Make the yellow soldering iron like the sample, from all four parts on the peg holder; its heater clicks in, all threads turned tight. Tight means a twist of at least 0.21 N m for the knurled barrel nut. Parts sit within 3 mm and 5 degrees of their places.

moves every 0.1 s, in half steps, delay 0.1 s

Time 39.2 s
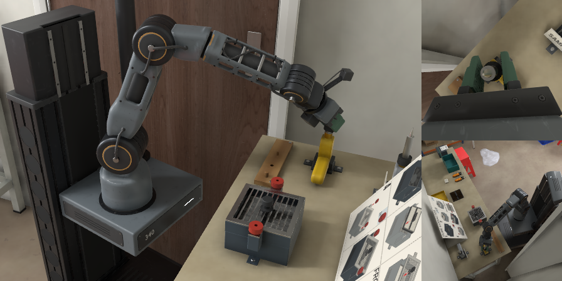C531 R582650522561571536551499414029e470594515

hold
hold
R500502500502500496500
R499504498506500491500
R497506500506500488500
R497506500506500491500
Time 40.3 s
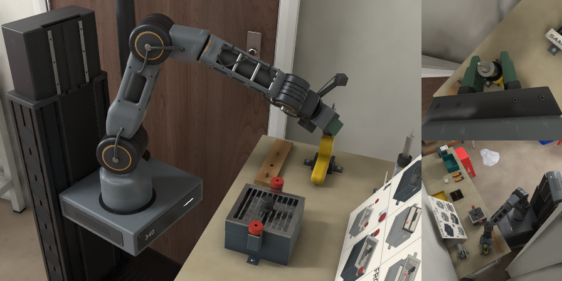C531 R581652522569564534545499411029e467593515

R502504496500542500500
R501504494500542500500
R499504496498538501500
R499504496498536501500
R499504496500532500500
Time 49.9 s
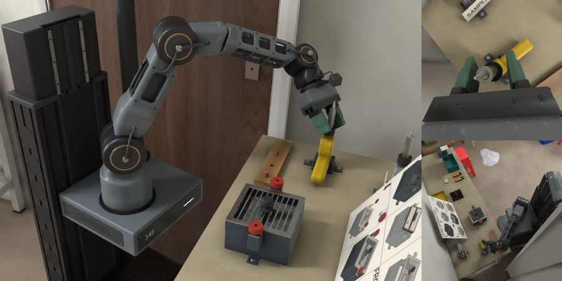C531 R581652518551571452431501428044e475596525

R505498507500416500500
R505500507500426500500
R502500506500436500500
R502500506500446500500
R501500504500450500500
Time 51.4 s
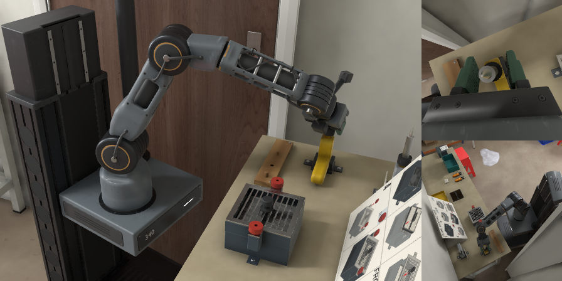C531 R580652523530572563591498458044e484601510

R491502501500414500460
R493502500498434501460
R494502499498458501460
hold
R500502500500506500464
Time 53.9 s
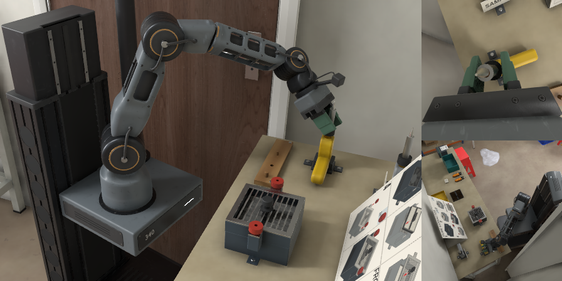C531 R581652519554572456437500423029e472595524

R495500493500592497500
R497500495499576498500
R498500497499556498500
R500500497499530498500
R500500497
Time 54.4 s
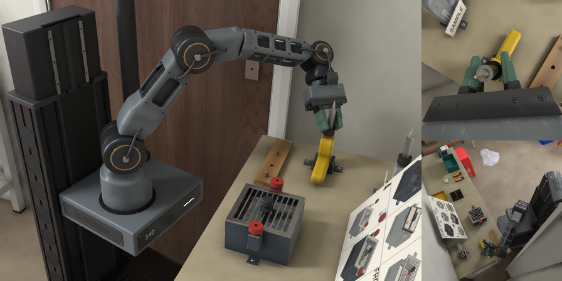C531 R579653518515572432402501479029e490605530

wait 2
R502500499499500498515
R503500498500496497500
R503500498499480498500
R506500498499460498500
R506498501499436498500
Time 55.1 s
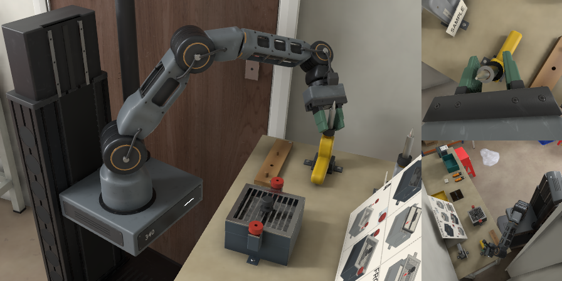C531 R580653518521572433404501471039e489605530

R505498504500418500500
R506498505500408500500
R505500507500406500500
R503500508500416500500
R502500506503426500500
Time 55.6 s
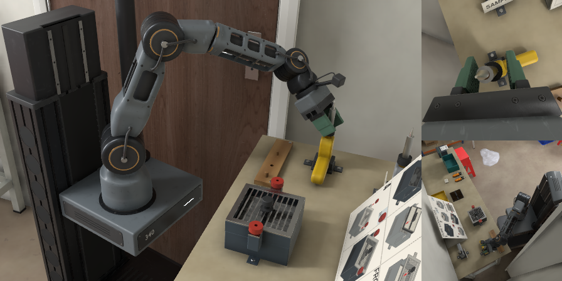C531 R581653519561571465451500413044e472594523

R502500506503436500500
R501498504500446500500
R502500506499450498500
R501500504500452500500
R501500504500452500500
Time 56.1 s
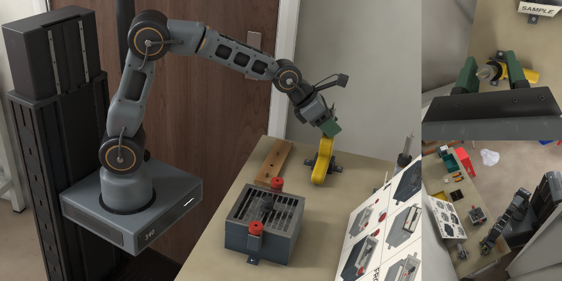C531 R582653520570571503505500400044e465592518

R500498507500448500500
R500500507500442500500
R499498508500432500500
R499500508499418498500
R496500508500408497500
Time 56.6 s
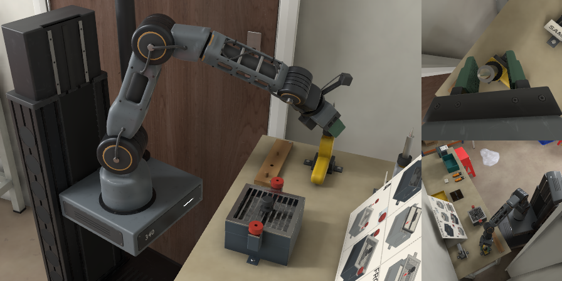C531 R581652522560572535551499414044e469593515

R493500505502404499500
R492500506500404500500
R492502503499404498500
R491504501500416500460
R492504499498434501460
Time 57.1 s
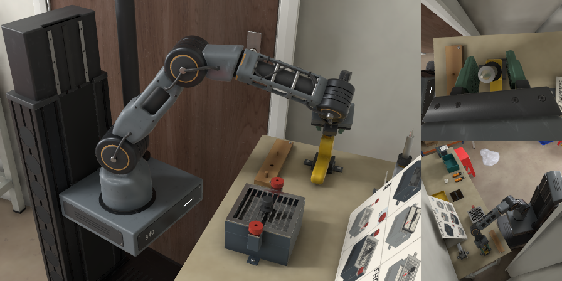C531 R580653523514572568598498482044e488604508

R496502501498458501460
R498502501500482500460
R500502500500506500467
R506500501500528500500
R507500500500554500500
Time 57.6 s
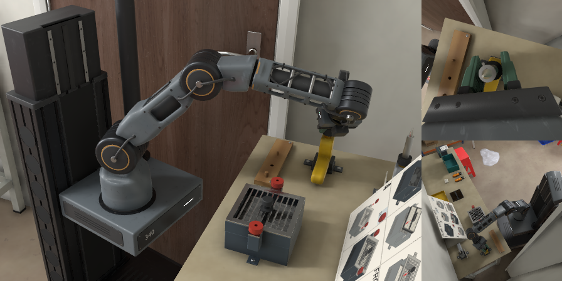C531 R579653523499572569600499503029e497611507

R510500500500576500500
R510500498500590500500
R510500498500594500500
R509500496500596500500
R508500494501594502500
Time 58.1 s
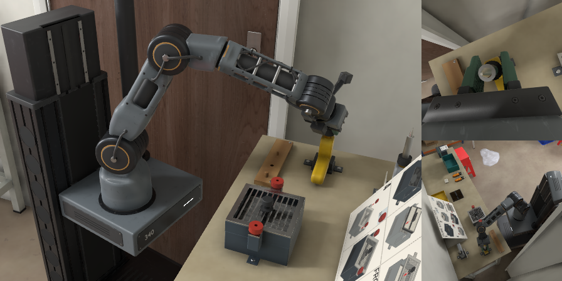C531 R580653522546572552576498435029e479598511

R507500493501586502500
R505500494500572500500
R503500493502562499500
R503500493502554499500
R501500494500548500500
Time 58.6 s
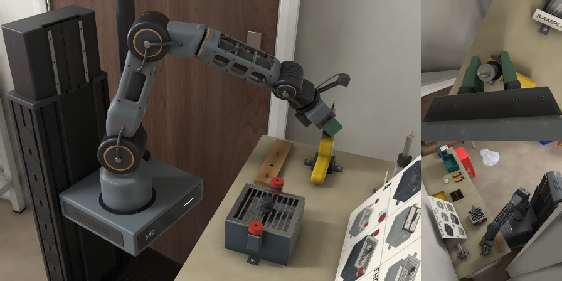C531 R581652521570571511517499401029e466592517

R502500496501546502500
R501500494503546500500
R500500493502552499500
R500500493502560499500
R500500493502568499500
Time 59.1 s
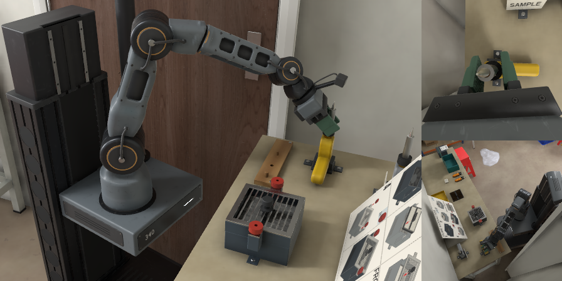C531 R581652520566571477467500405029e467593521

R499500491502578499500
R497500492502588499500
R496500491502594499500
R495500493500592497500
R497500495500574497500
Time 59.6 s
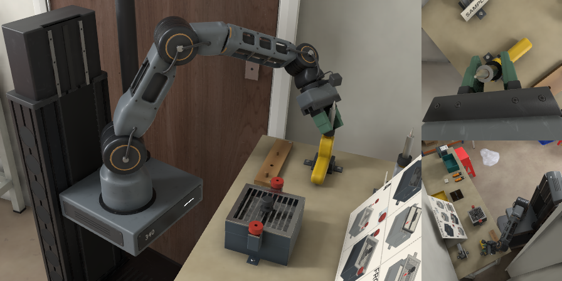C531 R580653518536572440414501449029e480598527

R498500497500554497500
R499500498500530497500
hold
hold
R502500499502500499515
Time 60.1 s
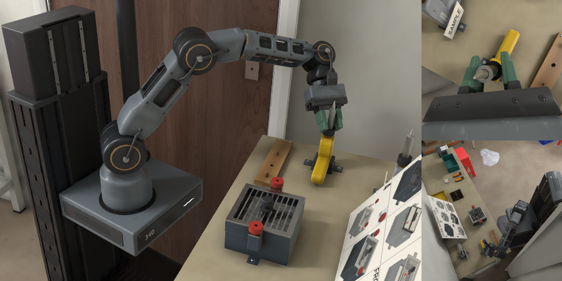C531 R579653518515572432402501480029e491606531

R503500498502496499500
R503500498499480498500
R504500499499460498500
R504498502500436500500
R505498504500418500500
R506500505500408500500
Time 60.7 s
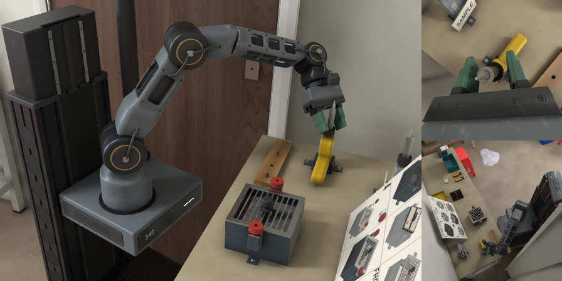C531 R581653518537571440415501448044e479598527

R506500508500408500500
R503500508501416502500
R502500506501426502500
R502500506500436500500
R502500506500446500500
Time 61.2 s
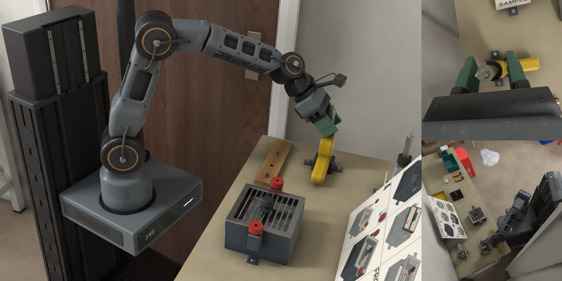C531 R581653520567571478468500405044e468593521

R501500504500452500500
R501500504500452500500
R499500506500452500500
R499500506500448500500
R499500506500444500500
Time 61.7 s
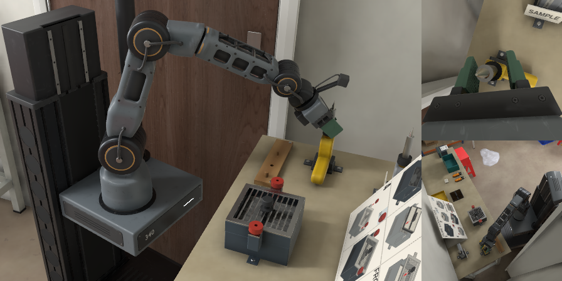C531 R582653521570571508512499401044e466592518

R500498507502434499500
R497500510502420499500
R496500508499408498500
R495500506499404498500
R493502505500406500500
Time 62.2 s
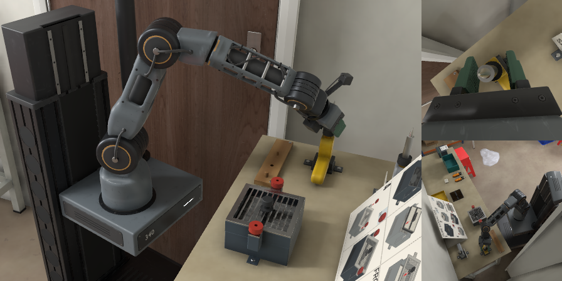C531 R581653522551571548570499428044e475596513

R492502503500406500500
R492502503500416500460
R493504500500434500460
R496502501500458500460
hold
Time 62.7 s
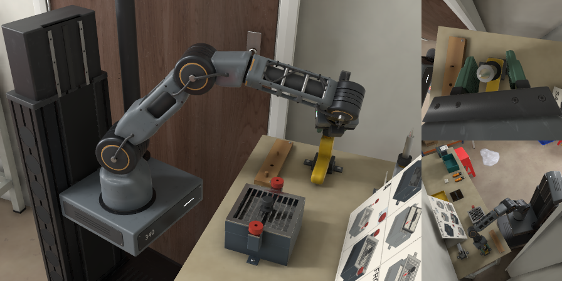C531 R579653523501572570600498501044e497611507

R500500500500506500500
R501500502500528500463
R508500501500552500500
R510500500500574500500
R512500499500590500500
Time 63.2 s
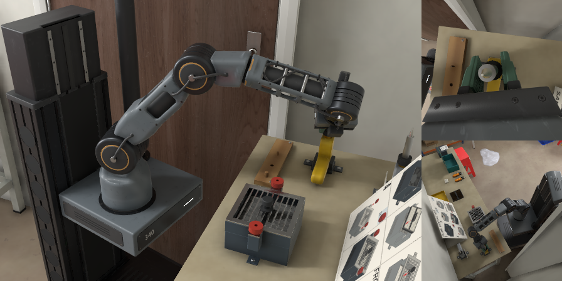C531 R579653523511572569599498486029e492606507

R510498498500596500500
R511498495500594500500
R508500494500594500500
R507500493500586500500
R505500494500572500500
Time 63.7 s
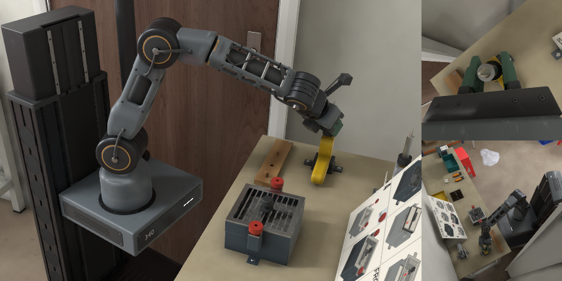C531 R581653522559571538556499417029e471594514

R504500495500560500500
R504500495500554500500
R502500496502548499500
R502500496502546499500
R501500494502546499500
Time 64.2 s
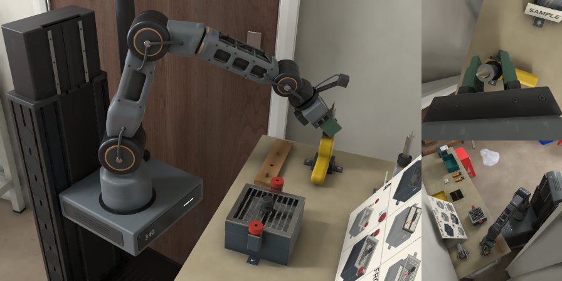C531 R581653521570571500500500400029e466592519

R501500494500552500500
R500498493500560500500
R500498493500566497500
R499498491500578497500
R499498491500588497500
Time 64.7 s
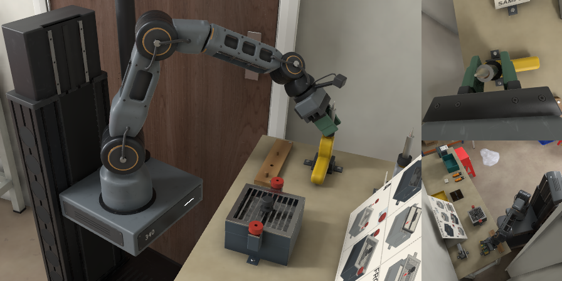C531 R581653519563571469455500411029e469594522

R496498491500592500500
R495498493500590497500
R497498495499576498500
R498498497499556498500
R500498497499528498500
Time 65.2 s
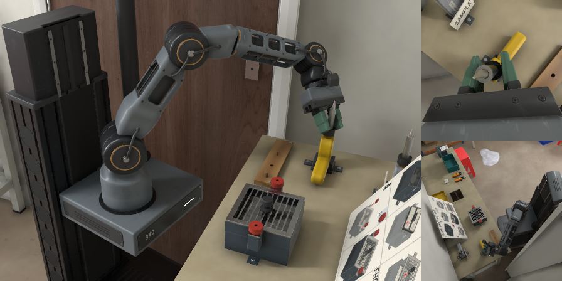C531 R580653518523572434405501468029e487603530

R500498497499510498500
hold
hold
R503498498500498500515
R503498498500494500500
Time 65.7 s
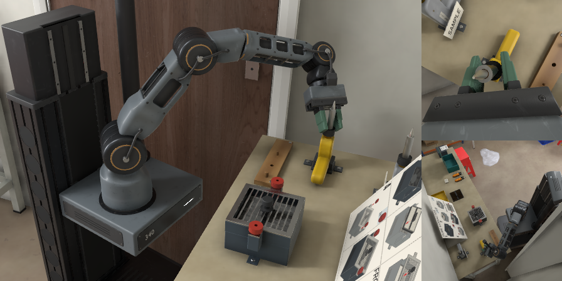C531 R579653518514572432402501481029e491606531

R503498498500480500500
R503500500500462500500
R504500502500438500500
R507500503500418500500
R506498505500408500500
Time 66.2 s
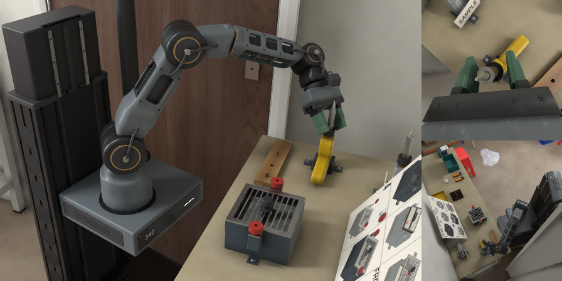C531 R581653518537571440414501448044e484601528

R505498507500408500500
R503500508500416500500
R503500508501426502500
R502500506501436502500
R501500504500444500500
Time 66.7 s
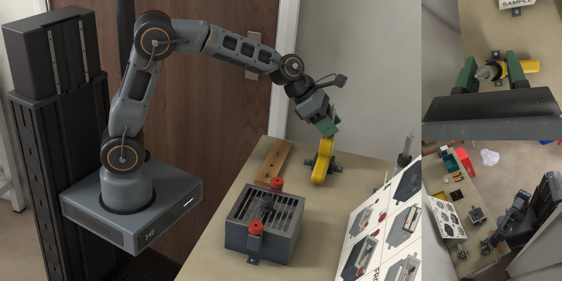C531 R582653520568571481473500404044e468593521

R501500504500450500500
R501500504500452500500
R499500506500452500500
R499500506500448500500
R500500507500446500500
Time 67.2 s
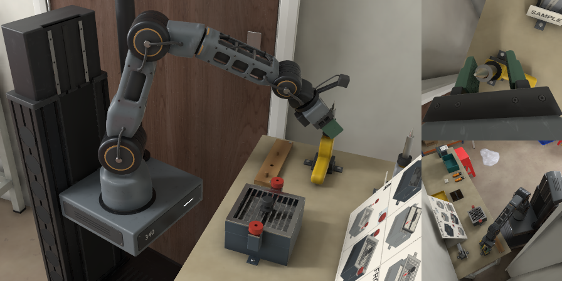C531 R581653521569571511517499401044e466592518

R500500507502434499500
R497500510502418499500
R496498508500408497500
R493500507499406498500
R492502506499406498500
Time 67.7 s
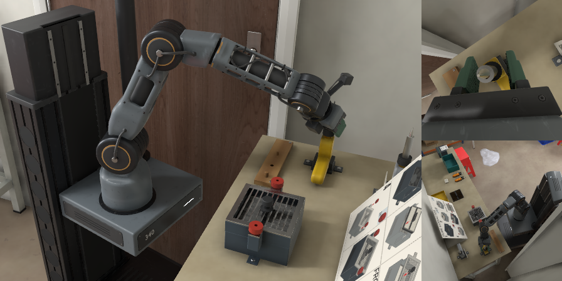C531 R581653522547571552575499434044e475596513

R492502503500406500460
R494502502500420500460
R494504499498440501460
R496502501498464501500
R498502501500486500460
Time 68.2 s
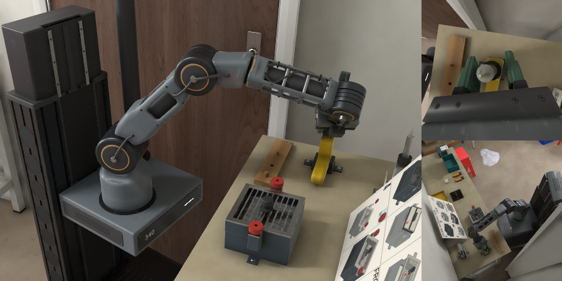C531 R579653523503572569600498497036e494608507

R501500502500512500500
R506500501500532500500
R507498500500556500500
R510498500500578500500
R510498498502592499500
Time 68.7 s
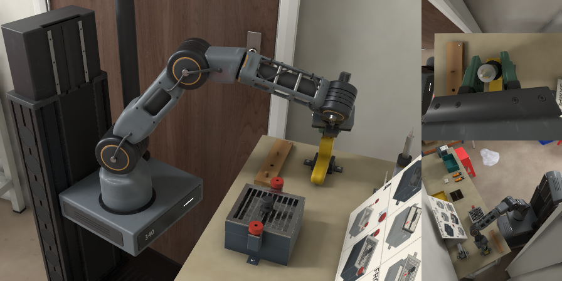C531 R579653523520572566596499472029e490605508

R509498496500594500500
R508498494500592500500
R508498494500590500500
R505498494500580500500
R505498494500566500500
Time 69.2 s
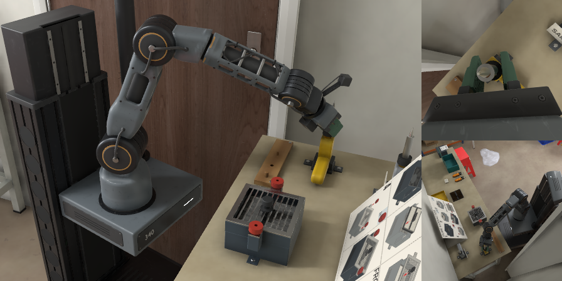C531 R581653521565571526538499408029e468593516

R504498495500556500500
R504498495500550500500
R502498496500548500500
R501498494500546500500
R501498494500546500500
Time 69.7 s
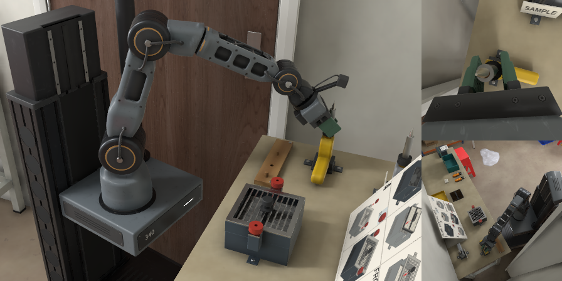C531 R581653520570571498497500400029e466592519

R501498494500554500500
R500498493500564500500
R499498491499572498500
R499498491499582498500
R496498491500590497500
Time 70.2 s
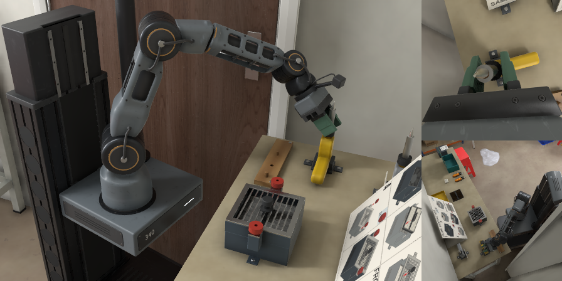C531 R581653519555572457438501422029e473595524

R496498491500592497500
R495498493499586498500
R497498495499568498500
R498498497499546498500
R500498497499522498500
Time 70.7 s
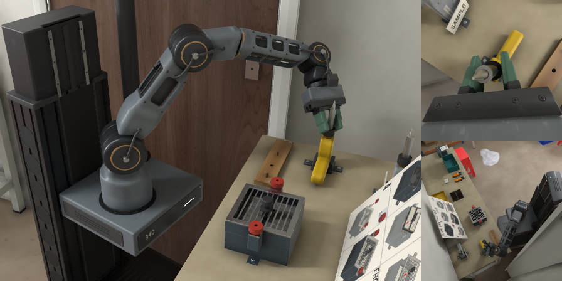C531 R579653518518572433403501474029e488604530

hold
hold
R502498499499500498516
R503498498499496498500
R503498498499480498500
R506498498499458498500
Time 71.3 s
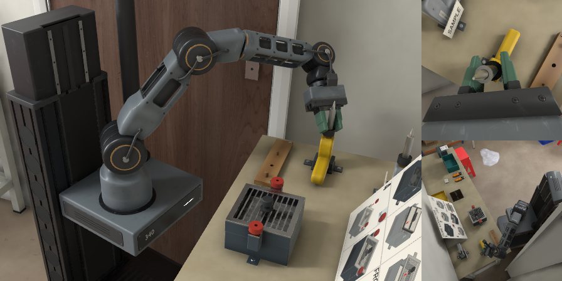C531 R579653518516572432403501478030e491606531

R506498501500434500500
R507498503500414500500
R506498505500404500500
R503500508500404500500
R503500508500416500500
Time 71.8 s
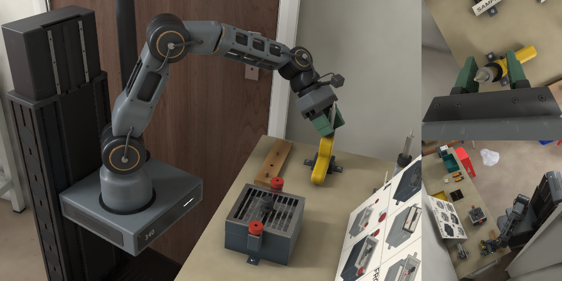C531 R581653519556571457439500421045e475596525

R502500506500428500500
R502500506500438500500
R501500504500446500500
R501500504500452500500
R501500504500454500500
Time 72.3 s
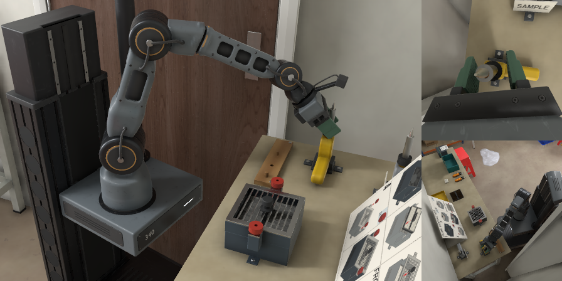C531 R582653520570571498497500400045e466592519

R499498506500452500500
R499500506500448500500
R500500507500442500500
R500498507502436499500
R499498508502424499500
